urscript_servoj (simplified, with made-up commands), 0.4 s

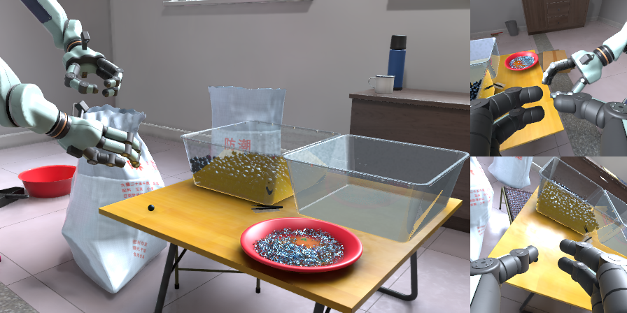R joints -73 68 -27 98 148 30 -92, 488 434 149, 42 73 -54, 89 -23 38, 30, tips 0 -27 177, 15 26 178, -15 26 178. L joints 72 6 -1 112 22 93 -76, 373 536 297, 68 -54 -50, -62 -79 0, 13, tips 0 18 159, 15 -17 160, -15 -17 160. Torso joints 99. Camera 1025 -542 442, -25 93 -25, 96 26 1
right: servoj([-1.2802, 1.1855, -0.4663, 1.7178, 2.5760, 0.5301, -1.6063])
right: rq_move(204)
right: set_thumb([0.000, -0.027, 0.177])
right: set_index([0.015, 0.026, 0.178])
right: set_middle([-0.015, 0.026, 0.178])
left: servoj([1.2572, 0.1120, -0.0119, 1.9517, 0.3865, 1.6296, -1.3202])
left: rq_move(234)
left: set_thumb([0.000, 0.018, 0.159])
left: set_index([0.015, -0.017, 0.160])
left: set_middle([-0.015, -0.017, 0.160])
set_torso([0.099])

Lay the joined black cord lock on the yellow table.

halt
